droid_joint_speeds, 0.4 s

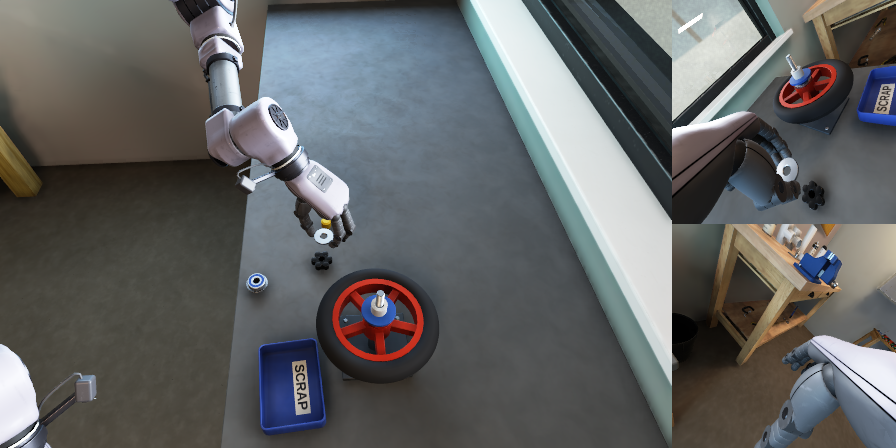R joints 52 -21 9 139 31 -137, 618 69 81, 0 0 -100, 100 0 0, 96, tips 15 -12 123, 26 105 124, 5 106 125, -16 106 122, -40 102 103. L joints -28 31 106 -8 -57 68, 319 484 107, 0 0 -100, -70 -71 0, 29, tips 15 -24 124, 22 -68 125, 5 -68 125, -11 -41 60, -27 -38 55. Torso joints 644. Base. Camera 789 349 735, -60 20 -77, 34 94 -1

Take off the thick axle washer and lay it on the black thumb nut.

[0.00, 0.00, 0.00, 0.00, 0.00, 0.00, 0.00, 0.000, 0.000, 0.000, 0.000, 0.000, 0.000, 0.000, 0.000, 0.000, 0.000, 0.000, 0.000, 0.000, 0.000, 0.000, 0.00, -0.12, -0.21, -0.13, 0.21, 0.01, 0.85, 0.000, 0.000, 0.000, 0.000, 0.000, 0.000, 0.000, 0.000, 0.000, 0.000, 0.000, 0.000, 0.000, 0.000, 0.000, 0.000, 0.000, 0.000, 0.000]
